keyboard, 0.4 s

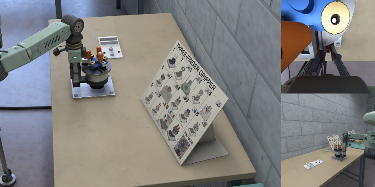R -246 1059 1599, 0 100 0, 17 0 -99, 15. Base. Camera 1139, 1 58 81, 100 -3 0

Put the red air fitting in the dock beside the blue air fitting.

> r1 z10
